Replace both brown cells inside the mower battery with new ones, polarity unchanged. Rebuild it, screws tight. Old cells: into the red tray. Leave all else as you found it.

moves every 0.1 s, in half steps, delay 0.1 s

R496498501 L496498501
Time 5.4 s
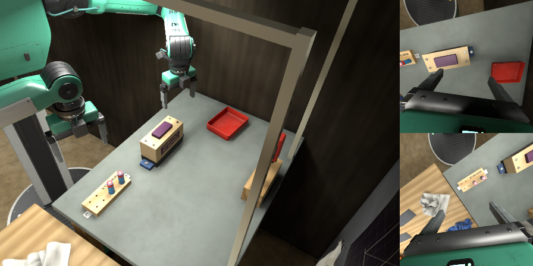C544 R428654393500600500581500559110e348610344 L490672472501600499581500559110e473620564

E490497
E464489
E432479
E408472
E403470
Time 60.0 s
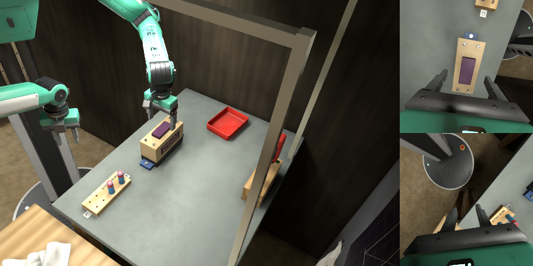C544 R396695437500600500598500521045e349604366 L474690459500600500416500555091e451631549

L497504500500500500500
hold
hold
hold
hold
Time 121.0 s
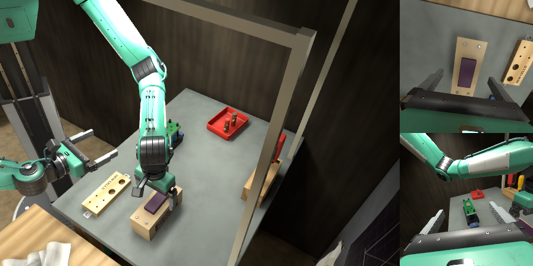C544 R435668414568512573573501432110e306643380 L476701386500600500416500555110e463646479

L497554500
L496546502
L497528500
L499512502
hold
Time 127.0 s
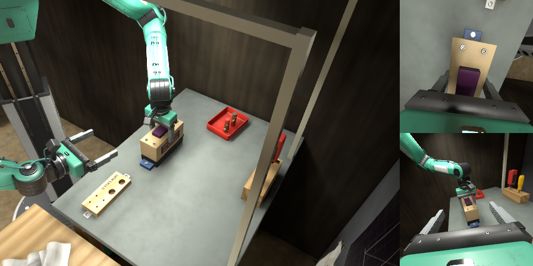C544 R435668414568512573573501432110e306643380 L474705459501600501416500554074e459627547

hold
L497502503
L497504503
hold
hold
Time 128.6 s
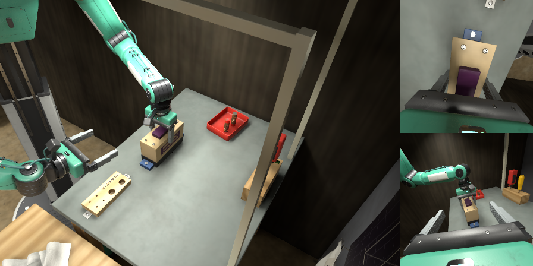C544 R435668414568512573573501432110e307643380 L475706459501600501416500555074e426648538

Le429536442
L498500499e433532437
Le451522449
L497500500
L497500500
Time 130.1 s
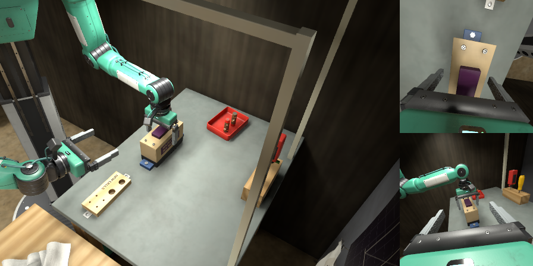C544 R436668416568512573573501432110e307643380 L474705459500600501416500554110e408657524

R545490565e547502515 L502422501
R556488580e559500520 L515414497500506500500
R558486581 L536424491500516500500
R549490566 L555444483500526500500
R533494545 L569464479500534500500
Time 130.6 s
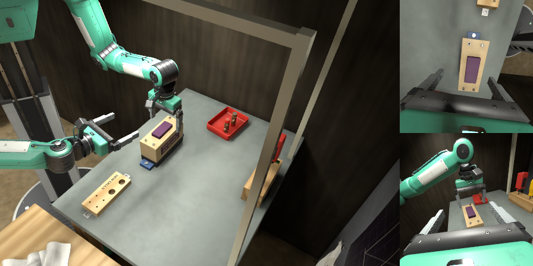C544 R450665434567512573573501432110e320643385 L480686457501600500421500561110e416657523

R514496524 L576474477500536500500e614474503
R501496508 L577474475500536500500e636450526
L579474476500538500500e646430534
L577476478499538502500e641416530
L577476478499536502500e618422511
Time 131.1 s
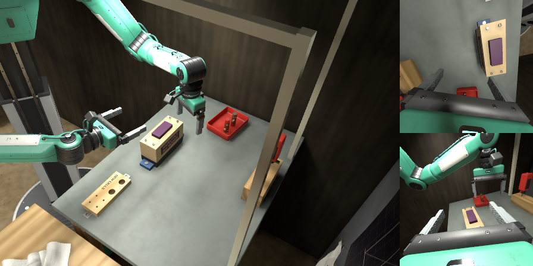C544 R454665438568512573573501432110e324644388 L502679450500600501447499585110e449647526

L576474477498536499500e588442487
L577474475498536499500
L577474475500536500500
L577474475500538500500
L576476477497538500500
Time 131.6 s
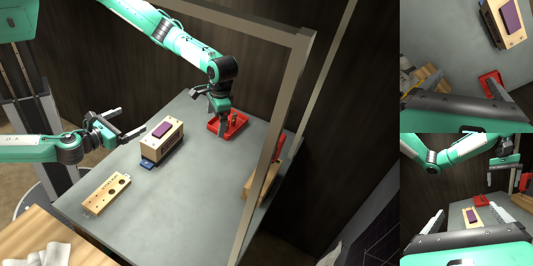C544 R454665438568512573573501432110e324644388 L524672443500600501479499598110e473631523

L577476478497536500500
R497496503 L577474478498536499500
L577474475498536499500
L577474475500536500500
L577472475501538498500
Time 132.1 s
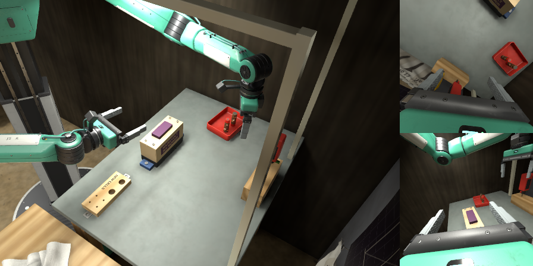C544 R454665438568512573573501432110e324644388 L548666436500600501517500598110e489618508

L576472474500538497500
L574474476498536499500
L573474477498534499500
L562478481498530499500
L547484484500524497500
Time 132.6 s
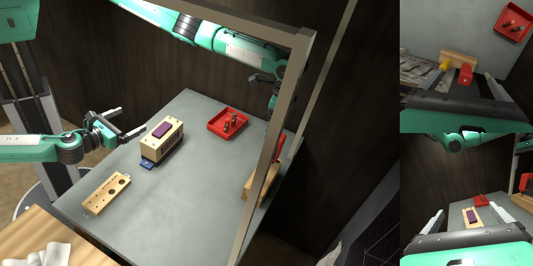C544 R454665438568512573573501432110e324644388 L569659430500600500548500588110e497609490

L528498492501516498500
L511514496
L501518498498502499500
hold
hold
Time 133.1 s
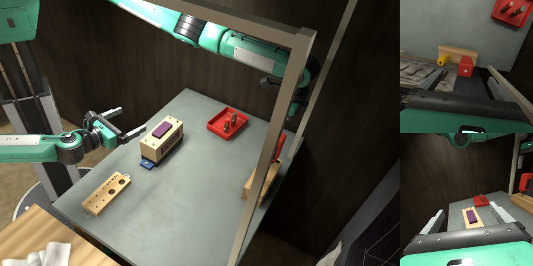C544 R454665438568512573573501432110e324644388 L574662428500600500555500584110e498607484

hold
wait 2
L493496502
hold
hold
L496496502500500500460
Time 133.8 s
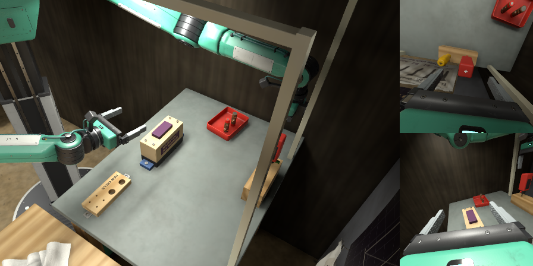C544 R454665438568512573573501432110e324644388 L573662428500600500555500584110e498607484

hold
hold
hold
hold
L496504502500502500500
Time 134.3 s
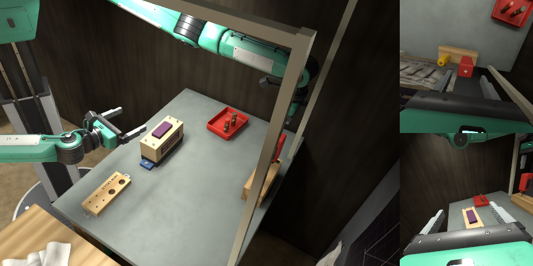C544 R454665438568512573573501432110e324644388 L573662428500600500555500584070e498607484

L496514502500506500500
L496536499500506500500
L496560499
L494576501
L496578502
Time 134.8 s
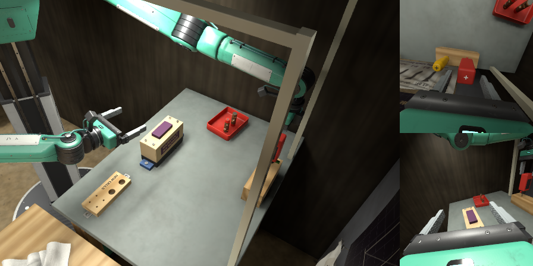C544 R454665438568512573573501432110e324644388 L573673428500600500557500582070e496609481

L496562502
L496542502
L496522502
hold
hold
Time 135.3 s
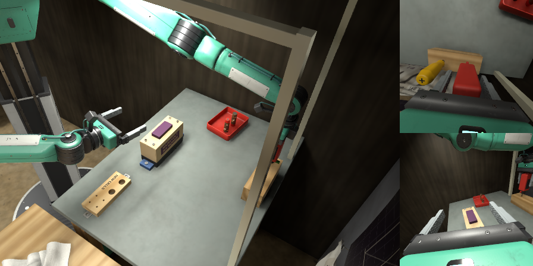C544 R454665438568512573573501432110e324644388 L573686428500600500557500582070e494612475

L493496502
hold
L496496502
L496486502
L496472502
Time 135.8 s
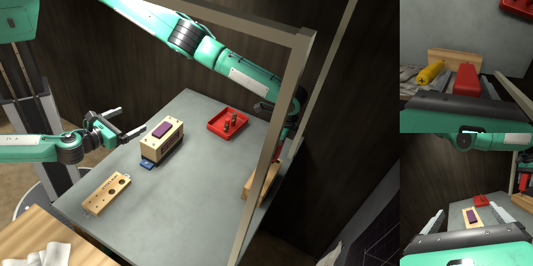C544 R454665438568512573573501432110e324644388 L573686428500600500557500582070e494612475

L496456502
L495442503
L495436503
L496434502
L499438504
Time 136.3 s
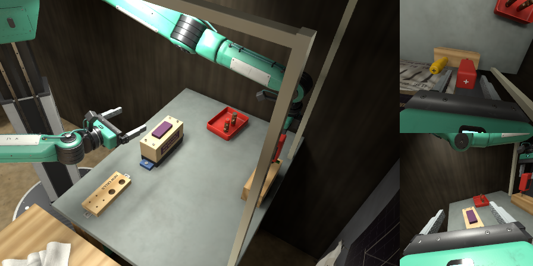C544 R454665438567512573573501432110e324644388 L573673428500600500557500582070e496610481

L501442506
L519450518500496500500
L542464537500492500500
L554476547500488500500
L551484545500488500500
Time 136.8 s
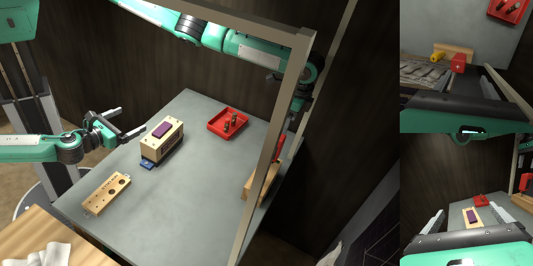C544 R454665438568512573573501432110e324644388 L580661433500600500554500584070e499604482

L533496532
L513512516501498498500
L499514507
L495506503
L495498503
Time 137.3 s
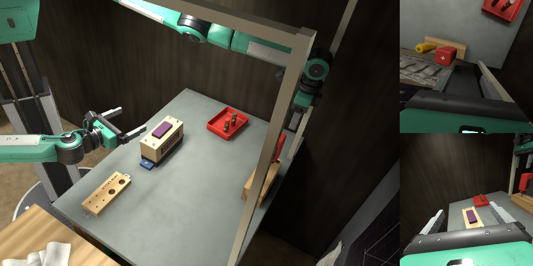C544 R454665438568512573573501432110e324644388 L587662439500600501550500587070e501597475

hold
hold
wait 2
L490496502
hold
hold
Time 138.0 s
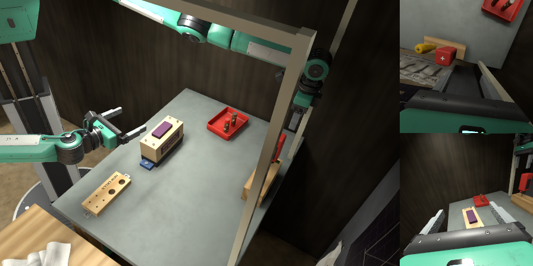C544 R454665438568512573573501432110e324644388 L587662439500600501550499586070e501597475

hold
L484496495
L470496483498502499500
L450494469497506500500
L438496459499508502500
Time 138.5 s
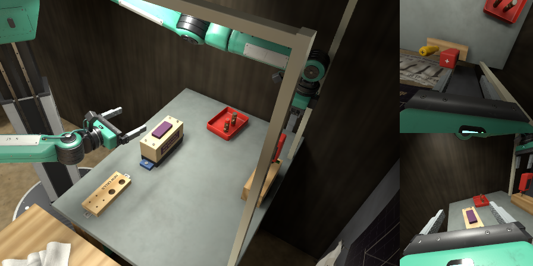C544 R454665438567512573573501432110e324644388 L583662436500600500551500586070e500601478

L441512462500506500500
L454536470500506500500e489524501
L474564484
L488582495
L494576501
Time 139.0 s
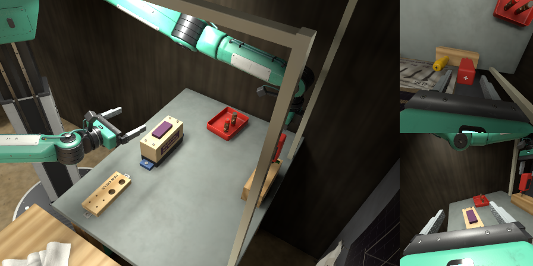C544 R454665438568512573573501432110e324644388 L573673428500600500556500583070e496609483

L496556502
R496498502 L496534502498500499500
L496522502
L496510502
L496500502
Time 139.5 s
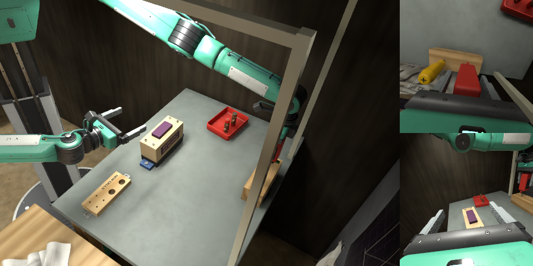C544 R454665438568512573573501432110e324644388 L573686428500600500556500583070e494612477

hold
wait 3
L497496503
hold
hold
L496496502
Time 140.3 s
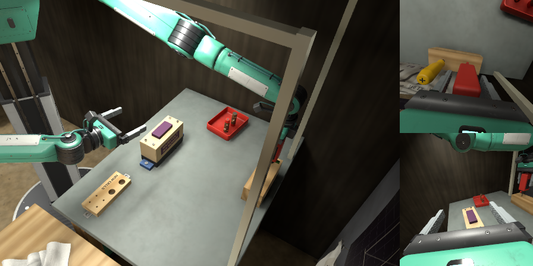C544 R454665438568512573573501432110e324644388 L573686428500600499556500583070e494612476

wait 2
Le495502481
Le490510474
L494496501e487512471
Le487512471
Le488508470
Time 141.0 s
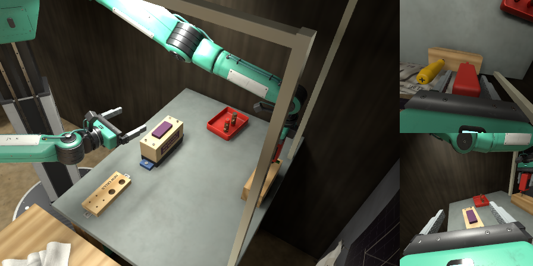C544 R454665438568512573573501432110e324644388 L573686428500600499556501583070e492615473

Le490506468
Le488504467
Le490504468
Le491500470
hold
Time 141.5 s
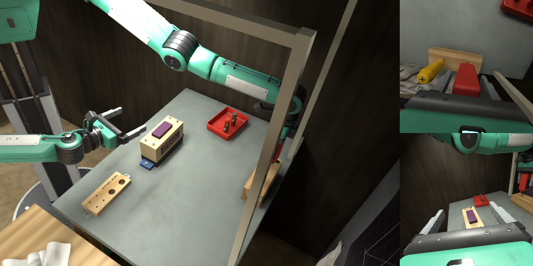C544 R454665438568512573573501432110e324644388 L573686428500600499556501583070e488618467

hold
hold
L496496502500500500460
L496496502500500500460
L496496502500500500460
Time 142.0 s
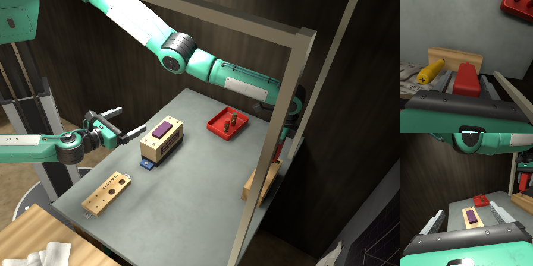C544 R454665438568512573573501432110e324644388 L573686428500600500556500583066e487619465

L496496502500500500460
L494492501498500499490
L494480501498500499490
L494462501500500500490
L494432501
